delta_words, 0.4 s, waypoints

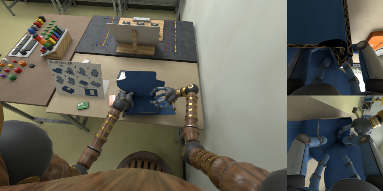R 83 904 484, -85 53 3, -37 -62 69, 73, tips 0 -47 179, 46 0 179, 0 46 179, -42 0 178. L -136 970 536, 5 78 63, -73 46 -51, 47, tips 0 35 178, 40 -2 179, 0 -31 177, -36 1 179. Base. Camera 1019, 0 87 50, 100 0 0

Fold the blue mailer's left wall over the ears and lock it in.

R left 3 down 9 near 3 tipaway 0 open 8t500493501i500500500m500500500r482499504 L away 1 tipaway 0 open 2t500500500i499502499m500499501r499499500 B500500500
